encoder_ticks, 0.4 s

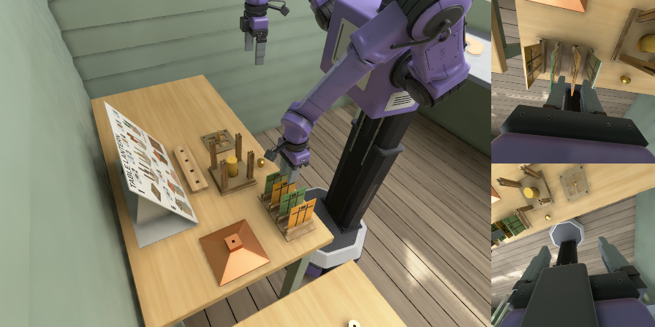R joints 148 44 53 120 99 95 -149, 395 -155 389, 0 0 -100, 0 -100 0, 94. L joints 142 14 15 126 -40 -31 -116, 395 195 167, 0 0 -100, 15 -99 1, 32. Torso joints 825. Base. Camera 708 697 806, -23 -66 -72, -95 31 2
3728,2545,2651,3416,3174,3129,352,94,3664,2203,2213,3479,1593,1700,733,32,825,0,0,2048

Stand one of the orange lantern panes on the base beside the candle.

3728,2545,2650,3415,3174,3129,350,94,3606,2167,2201,3458,1558,1759,743,32,825,0,0,2048
